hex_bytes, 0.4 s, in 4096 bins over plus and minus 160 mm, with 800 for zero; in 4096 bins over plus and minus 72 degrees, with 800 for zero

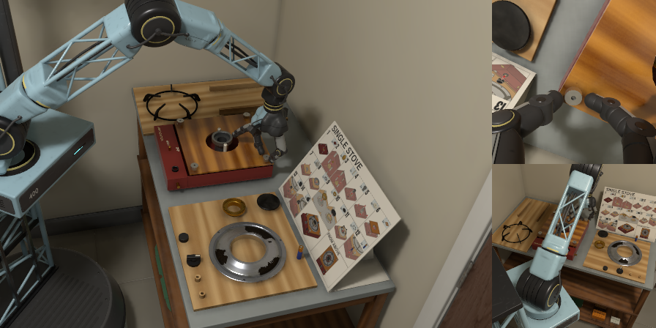R 159 1142 1379, 0 100 -1, -66 1 75, 27, tips 0 -26 176, 30 125 157, 0 24 178, -30 125 157. Base. Camera 1247, 5 65 75, 100 -8 0

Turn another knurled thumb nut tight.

80C80481A8077F7435DEB8008428018008008008007BF801800800800800800800
